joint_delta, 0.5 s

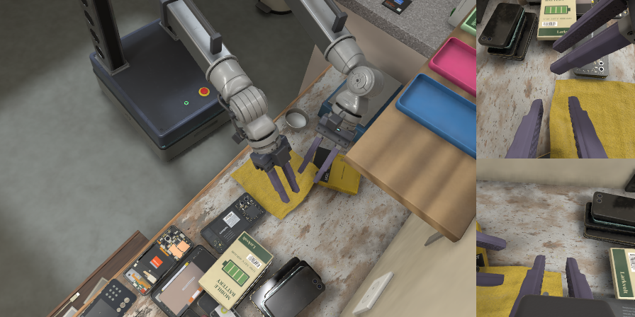R joints 9 143 174 12 -52 -18, 911 -263 887, 64 6 -77, 10 -100 0, 24. L joints -15 207 236 36 -72 113, 905 -191 887, 17 -62 -77, -97 -26 0, 30. Torso joints 581. Camera 1074 -638 1740, -31 35 -88, 65 76 7

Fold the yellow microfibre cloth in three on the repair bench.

R501498498504509497500 L502500500509503495500 T442
